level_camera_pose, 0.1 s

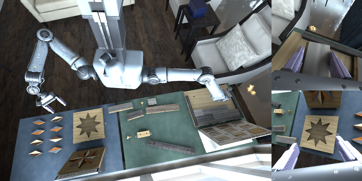R -607 989 314, 42 82 -39, -85 20 -49, 94. L 798 1244 500, 73 61 30, 38 0 -93, 62. Base. Camera 1331, -3 91 41, 100 4 0
R348747329542582461415520451094 L700811375573561530538500407062 B500500500

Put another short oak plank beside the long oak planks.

L705811370576562519524500403053
